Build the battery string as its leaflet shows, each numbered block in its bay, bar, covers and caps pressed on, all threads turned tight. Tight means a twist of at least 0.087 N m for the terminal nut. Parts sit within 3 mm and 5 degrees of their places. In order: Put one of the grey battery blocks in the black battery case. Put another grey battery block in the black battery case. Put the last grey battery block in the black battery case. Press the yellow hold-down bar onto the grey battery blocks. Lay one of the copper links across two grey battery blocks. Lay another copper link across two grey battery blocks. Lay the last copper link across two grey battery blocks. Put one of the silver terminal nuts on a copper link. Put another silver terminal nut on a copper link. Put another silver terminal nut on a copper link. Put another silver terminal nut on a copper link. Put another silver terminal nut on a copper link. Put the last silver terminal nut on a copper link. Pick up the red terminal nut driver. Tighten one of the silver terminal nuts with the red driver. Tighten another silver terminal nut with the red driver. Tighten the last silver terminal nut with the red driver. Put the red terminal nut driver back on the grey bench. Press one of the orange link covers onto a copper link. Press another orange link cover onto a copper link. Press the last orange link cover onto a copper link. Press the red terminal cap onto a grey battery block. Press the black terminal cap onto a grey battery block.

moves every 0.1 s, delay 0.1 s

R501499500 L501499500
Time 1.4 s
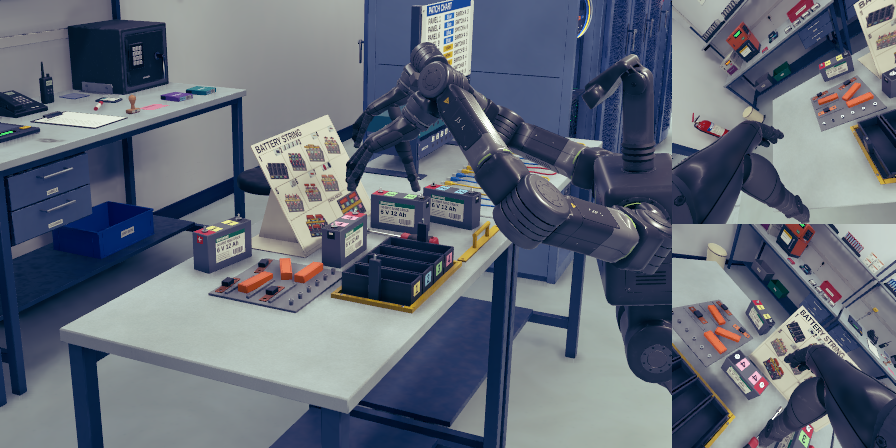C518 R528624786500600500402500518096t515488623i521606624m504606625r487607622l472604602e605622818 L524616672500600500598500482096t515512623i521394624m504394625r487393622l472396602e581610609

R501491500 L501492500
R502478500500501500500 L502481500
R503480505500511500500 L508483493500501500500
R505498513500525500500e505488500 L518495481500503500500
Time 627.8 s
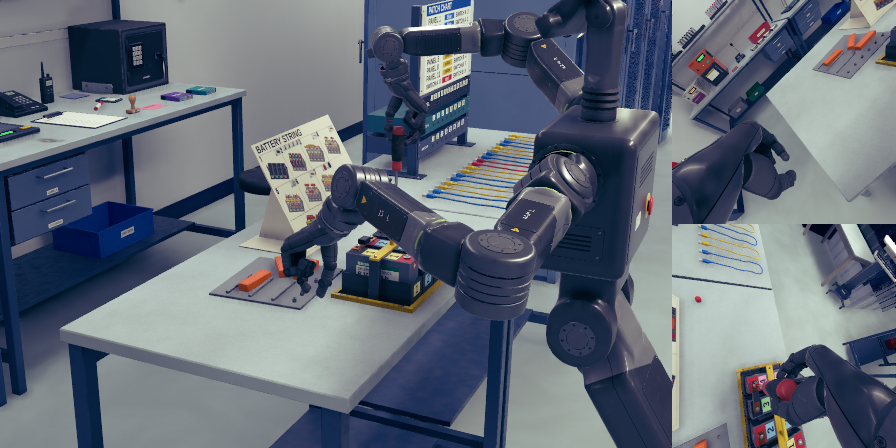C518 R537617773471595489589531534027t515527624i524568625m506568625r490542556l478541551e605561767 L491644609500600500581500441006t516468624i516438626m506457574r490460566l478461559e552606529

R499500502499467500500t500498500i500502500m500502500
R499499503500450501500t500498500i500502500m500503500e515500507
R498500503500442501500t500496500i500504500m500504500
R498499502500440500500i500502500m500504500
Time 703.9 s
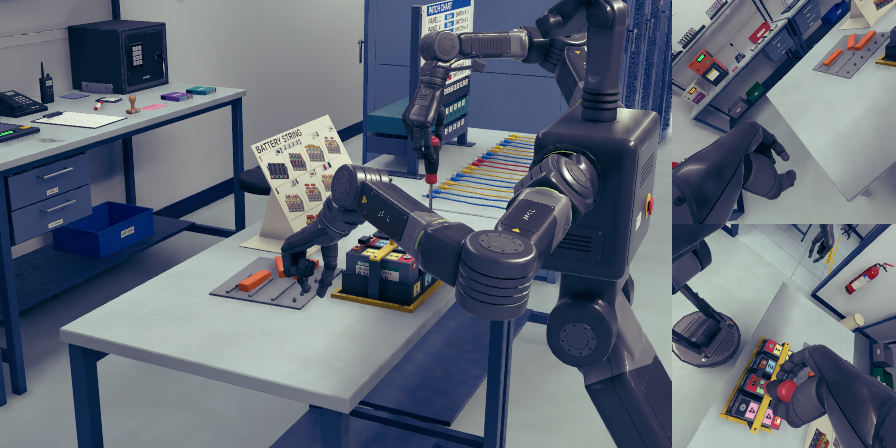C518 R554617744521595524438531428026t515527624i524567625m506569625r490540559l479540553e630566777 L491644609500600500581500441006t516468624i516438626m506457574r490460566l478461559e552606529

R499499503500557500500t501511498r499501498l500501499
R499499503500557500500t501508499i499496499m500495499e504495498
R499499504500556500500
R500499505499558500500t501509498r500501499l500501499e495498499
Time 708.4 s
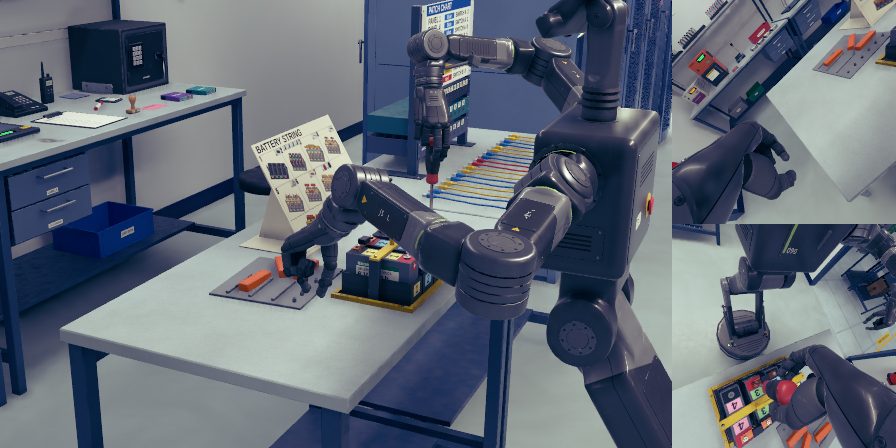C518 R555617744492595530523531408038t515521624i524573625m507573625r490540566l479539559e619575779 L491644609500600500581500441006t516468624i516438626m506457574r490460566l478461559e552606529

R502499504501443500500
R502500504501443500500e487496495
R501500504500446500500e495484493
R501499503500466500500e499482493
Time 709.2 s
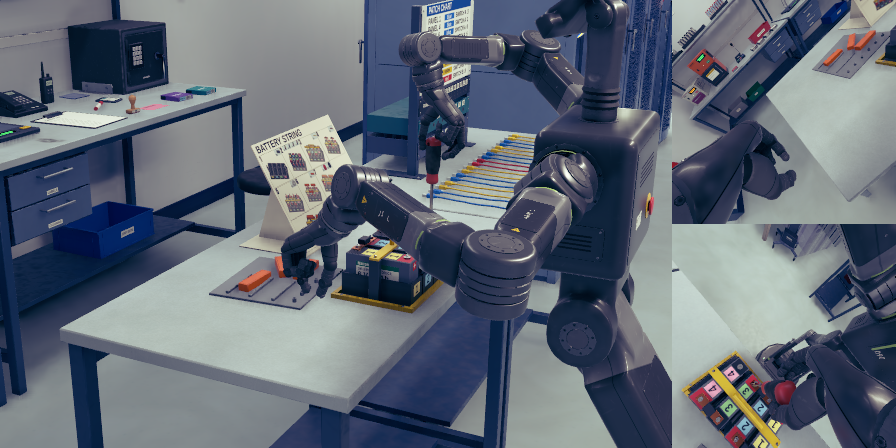C518 R555617744469595506593531481038t515521624i524573625m507573625r490540566l479539559e613571776 L491644609500600500581500441006t516468624i516438626m506457574r490460566l478461559e552606529

hold
hold
hold
hold
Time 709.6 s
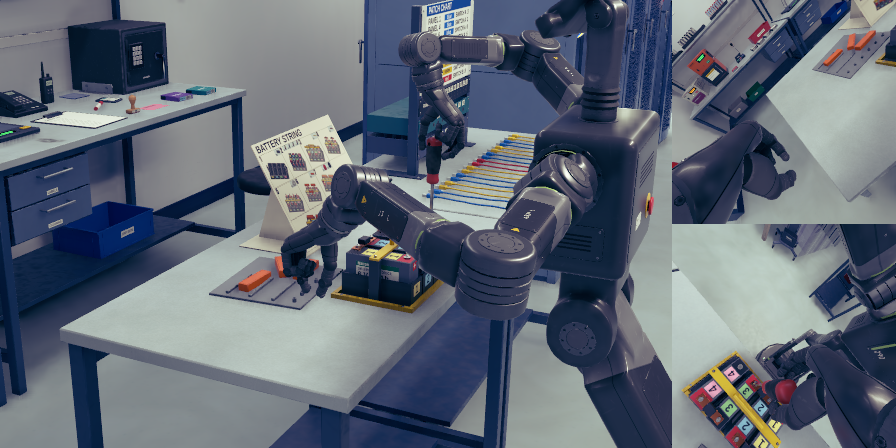C518 R555617744469595506593531481038t515521624i524573625m507573625r490540566l479539559e613571776 L491644609500600500581500441006t516468624i516438626m506457574r490460566l478461559e552606529

hold
R501500501500505500500t500502500i500497500m500498500
R501500500500514500500t500508500i500492500m500493500
R500499499500531500500t500511500i500489500m500488500
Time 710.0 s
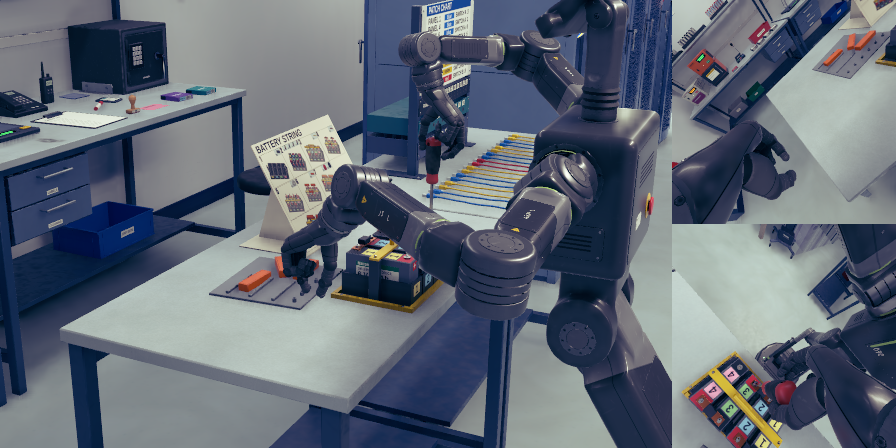C518 R555617744470595508592531476036t515522624i524572625m507572625r490540566l479539559e613571776 L491644609500600500581500441006t516468624i516438626m506457574r490460566l478461559e552606529

R500499498500547500500t500504499i500499499m500499499e508497501
R499500498500555500500t501510497i499500499m499498498r500500497l500500498
R499500498499557500500t502515495i499498498m499496497e516496503
R498499498499558500500t502513497m499494498r500500497l501500497
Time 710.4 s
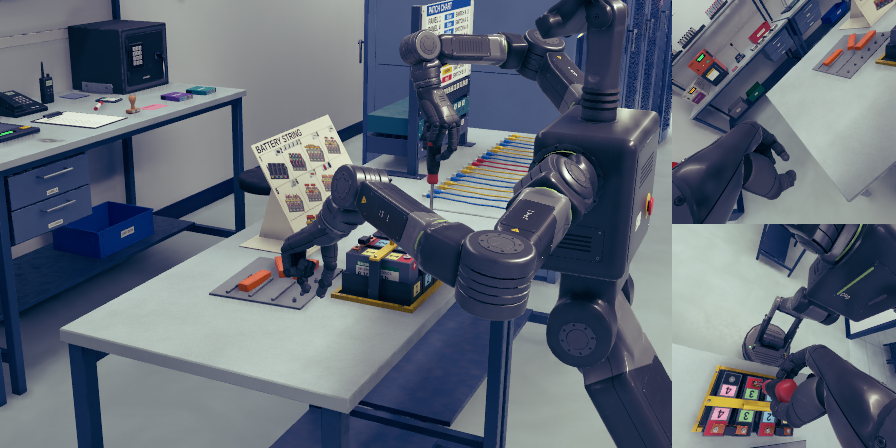C518 R555617744482595525558531424030t515525624i524569625m506571625r490540564l479539558e616570776 L491644609500600500581500441006t516468624i516438626m506457574r490460566l478461559e552606529

R498499499500558500500i499493499m500491498r500500497e520496503
R497499500500557501500t500511498l501501498
R497499500500556501500r500500497l500500498e522495502
R498499501500556500500t500513497i499495499r500500497l500500498
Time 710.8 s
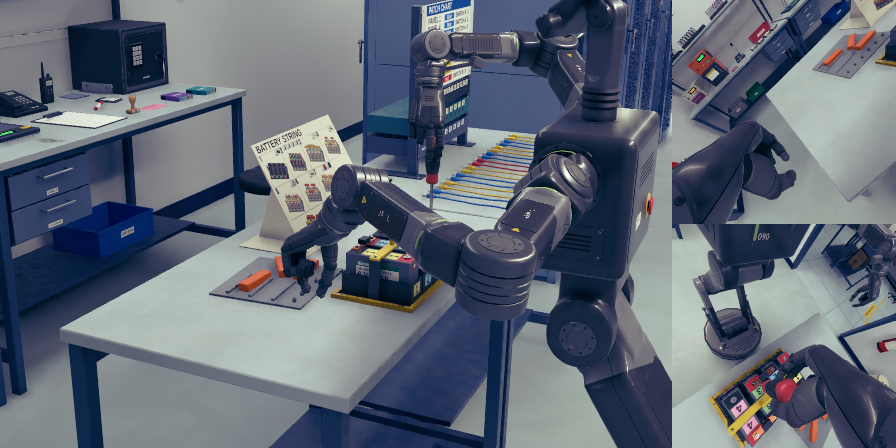C518 R554617744506595530482531407029t515525624i524567625m506570625r490540561l479540555e623569778 L491644609500600500581500441006t516468624i516438626m506457574r490460566l478461559e552606529

R498499502500557500500t501511497i499497499m500493498l500500498e520491498
R498499503500557501500t501513497i499496499r500501497l500501498
R498499503500557500500t501511498l500501498e515487495
R499499503500557500500t501512497
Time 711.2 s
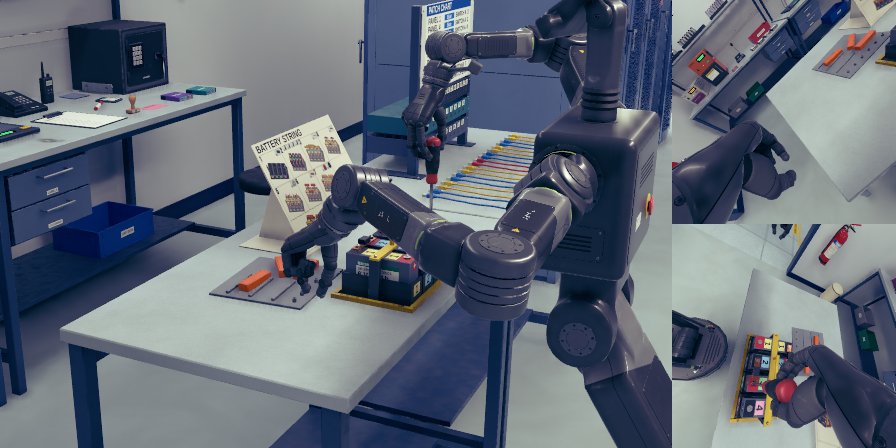C518 R554617744526595516419531450029t515525624i523568625m506571625r490541558l479540553e632566777 L491644609500600500581500441006t516468624i516438626m506457574r490460566l478461559e552606529

R499499503500557500500t501511498r500501499l500501499e505491496
R499500504500557500500t501512497e499498499
R500500504500557500500t501513497r499501499
R501499504500556500500r499501499e491492495
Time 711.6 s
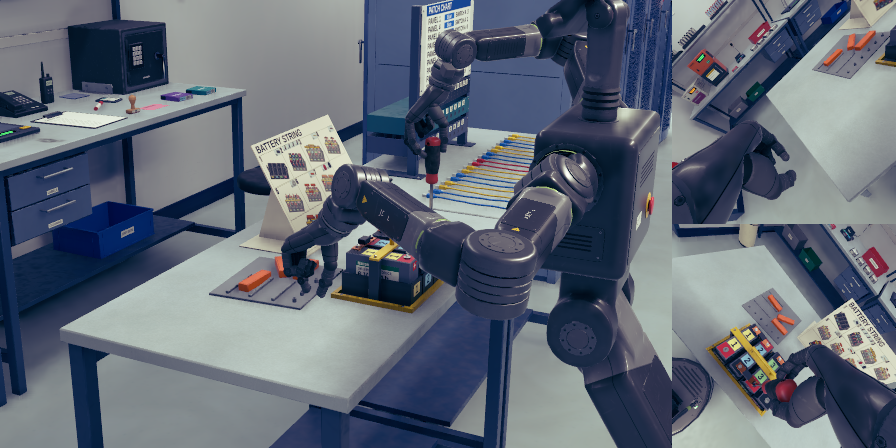C518 R554617744529595491408531526029t515525624i523567625m506571625r490542557l478542551e634562776 L491644609500600500581500441006t516468624i516438626m506457574r490460566l478461559e552606529

R502499504500558499500
R502500503499558499500m500492497
R502499503500558500500e483489491
R503499502500557500500t501511498m500493498r500501500
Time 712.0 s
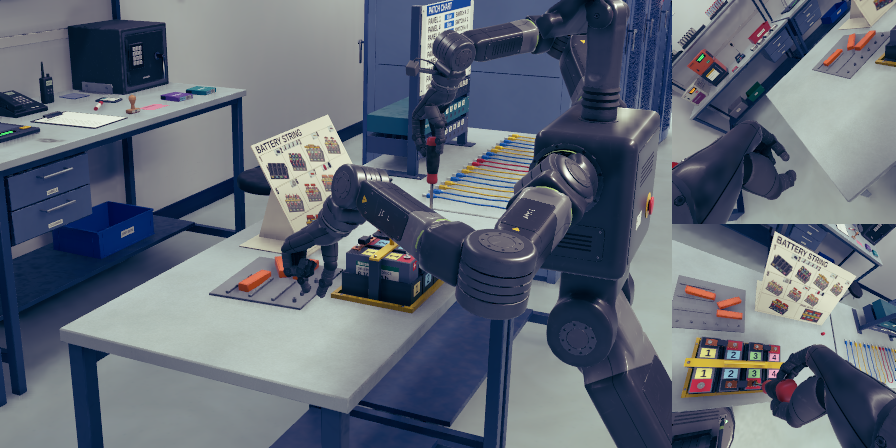C518 R554617745513595472458531585029t515525624i523568625m506571625r490542556l478542551e630558773 L491644609500600500581500441006t516468624i516438626m506457574r490460566l478461559e552606529

R504500502500557500500t501512497m500492498
R504499501499557499500t501513497
R503500500499557499500e483486487
R503500500500557500500m500492497
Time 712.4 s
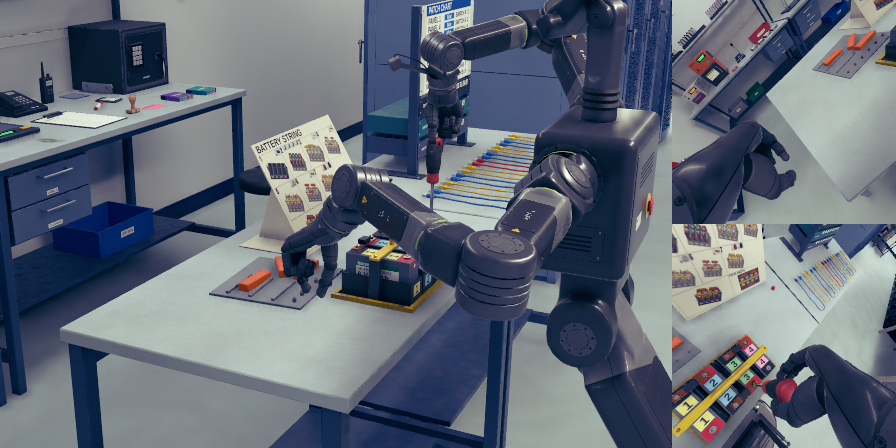C518 R555617745489595471534531589029t515525624i523568625m506571625r490543556l478542551e623554769 L491644609500600500581500441006t516468624i516438626m506457574r490460566l478461559e552606529

R503499499500554500500
R502500500499534500500
R501500501499513500500
R501499501500502500500t501510498i500496499m500493498
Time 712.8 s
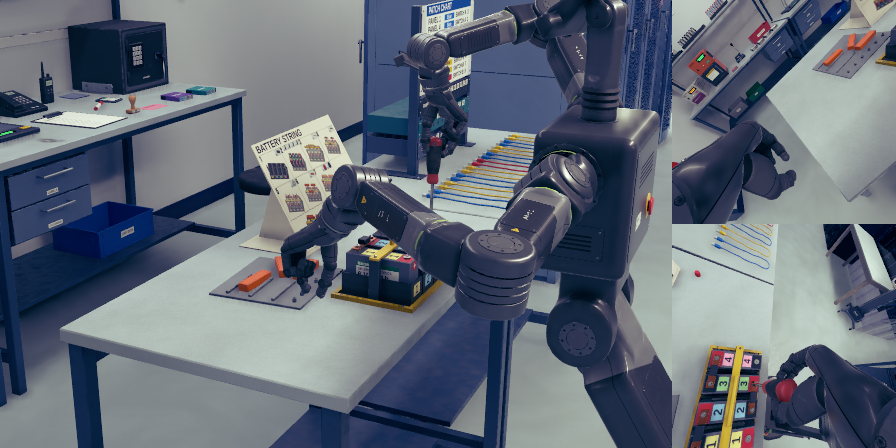C518 R555617745474595483579531553029t515525624i523568625m506571625r490543556l478542551e618550765 L491644609500600500581500441006t516468624i516438626m506457574r490460566l478461559e552606529

R501499501t501508498i500497499m500494498
hold
hold
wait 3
R500499501500494500500t500507499i499498500m500495499e502498499
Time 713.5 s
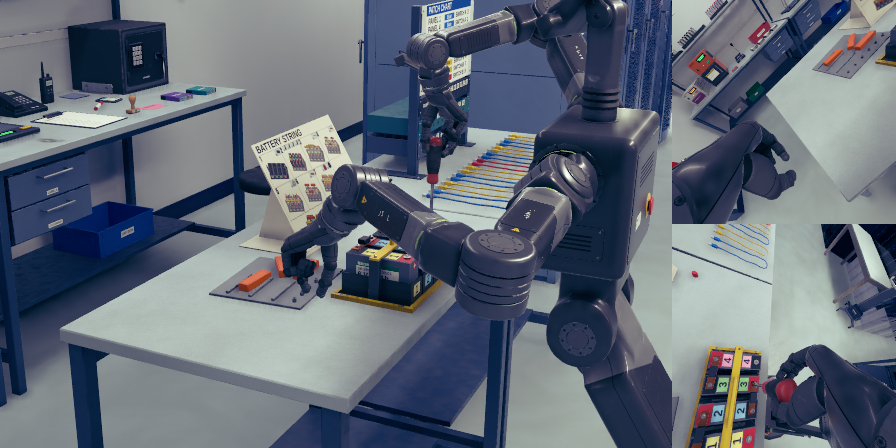C518 R555617745474595483579531553029t515525624i524568625m506571625r490543556l478542551e618550765 L491644609500600500581500441006t516468624i516438626m506457574r490460566l478461559e552606529

R500499502500486500500t500503500i500499500m500498500
R499499502500469501500t500499500i500501500m500501500
R498500502499453500500t500499500
R497500502500445500500t500498500i500502500m500502500e513510511
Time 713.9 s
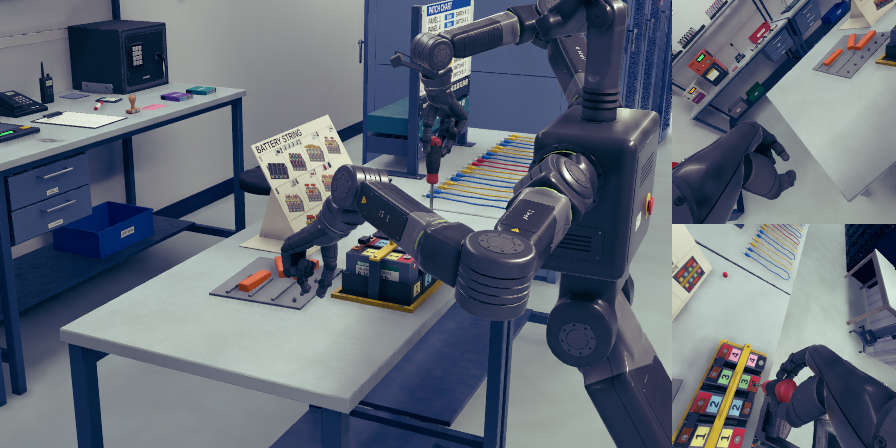C518 R554617745481595476558531575032t515524625i524569625m506572625r490543556l478542551e619550766 L491644609500600500581500441006t516468624i516438626m506457574r490460566l478461559e552606529

R497500502500444500500t500498500i500503500m500502500
R497499500500444501500m500502500
R498500499500443500500t500498500i500502500r500499502l500499501e517517514
R498500499500443500500i500502500m500499500r500497504l501497503
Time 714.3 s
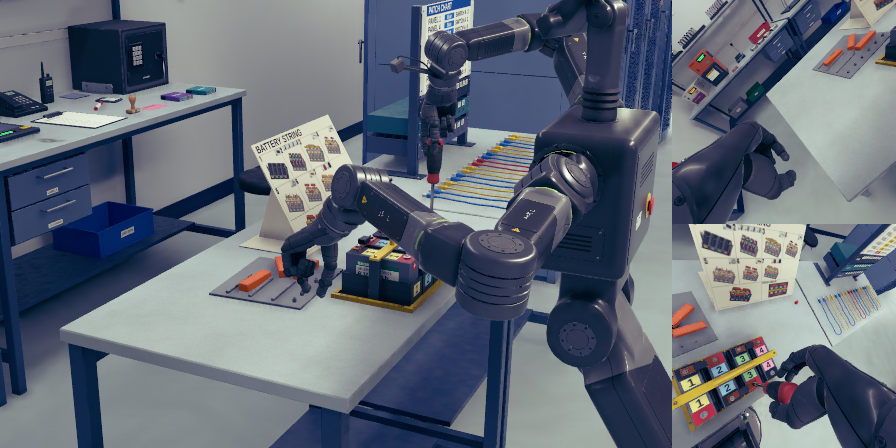C518 R554617745505595469485531594036t515522625i524571625m506574625r490543556l478542551e625556771 L491644609500600500581500441006t516468624i516438626m506457574r490460566l478461559e552606529

R498499498500442500500m500499500r500498507l501498505e515518512
R498500498500443501500l500499503
R499500498500443501500r500500504l500500502e511518510
R500500497500443500500l500500502
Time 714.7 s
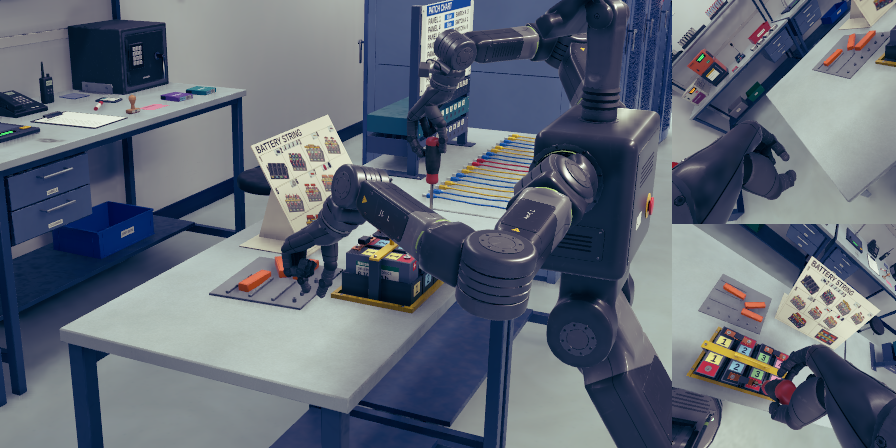C518 R554617744526595483420531552037t515521625i524573625m506573625r490541563l478539556e631564776 L491644609500600500581500441006t516468624i516438626m506457574r490460566l478461559e552606529

R501499497500443500500r500500502
R501500497500444500500r500500502e500514506
R502499497500443501500l501500502
R502499498500443501500
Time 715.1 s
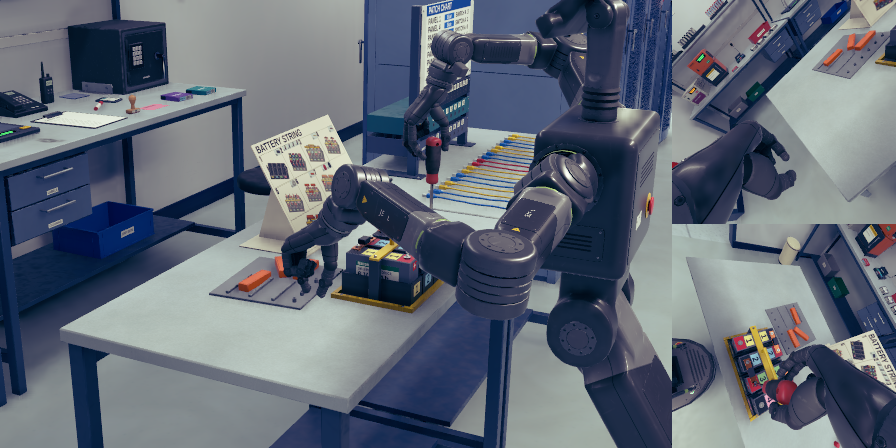C518 R554617744530595508408531476038t515521625i524573625m506573625r490540565l478539558e632570779 L491644609500600500581500441006t516468624i516438626m506457574r490460566l478461559e552606529

R503500499500443500500e488508502
R503500499500442500500l500500501
R504499499500443500500
R504500500500443500500e481504498
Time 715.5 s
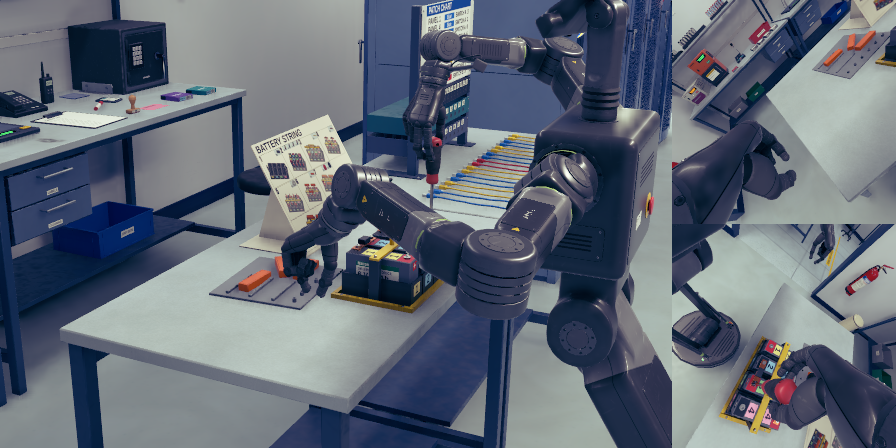C518 R555617743514595527455531416038t515521625i524573625m506573625r490540566l479539559e627574780 L491644609500600500581500441006t516468624i516438626m506457574r490460566l478461559e552606529

R504500501500443500500e481501497
R504500502500442500500e480501496
R503499503500443500500e481502496
R503500503500444500500
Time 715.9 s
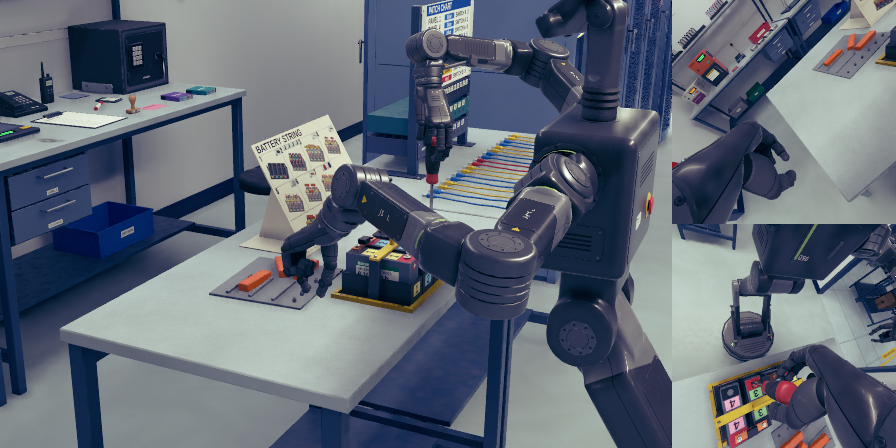C518 R555617744489595529532531410038t515521625i524573625m506573625r490540566l479539560e619576779 L491644609500600500581500441006t516468624i516438626m506457574r490460566l478461559e552606529

R503499503501443500500e484501496
R502500504501443500500e488490493
R501499504501446500500e495479491
R501499503500466499500e499480492
